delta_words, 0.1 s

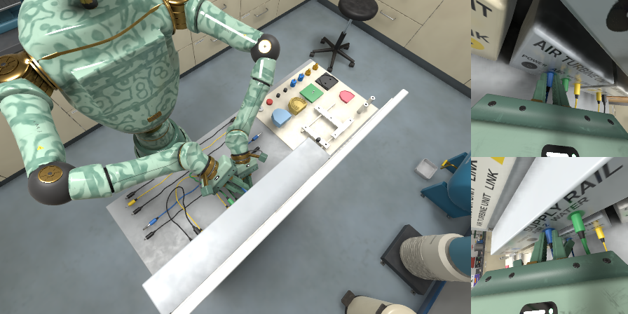R 52 687 206, 78 56 -27, -61 59 -53, 12. L 80 808 230, 23 62 -75, -67 -46 -58, 13. Base. Camera 855, 4 91 42, 100 -4 0

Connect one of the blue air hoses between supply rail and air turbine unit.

R left 1 away 1 open 13 L left 1 away 1 open 12 B500500500
